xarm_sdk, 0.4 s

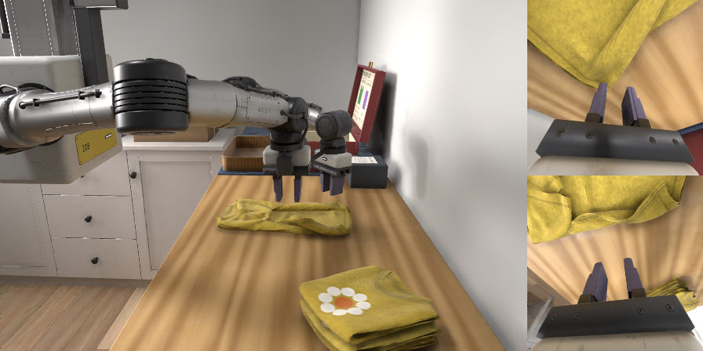R 566 -135 116, 4 -1 -100, 99 -12 4, 29. L 681 85 52, 0 -1 -100, -57 82 -1, 26. Base. Camera 575 -971 427, -7 95 -31, 100 7 -1
right.set_servo_cartesian([566.0, -134.8, 116.2, 177.9, 0.1, 83.2])
right.set_gripper_position(263)
left.set_servo_cartesian([680.9, 85.4, 52.2, -179.6, 0.0, -145.2])
left.set_gripper_position(238)
base.move(0.0, 0.0, 0.0)

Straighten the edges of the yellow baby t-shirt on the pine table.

right.set_servo_cartesian([563.9, -145.4, 114.0, 178.8, 0.1, 83.1])
left.set_servo_cartesian([688.4, 83.7, 32.1, -180.1, 0.0, -156.3])
left.set_gripper_position(211)
base.move(0.0, -0.1, 0.0)
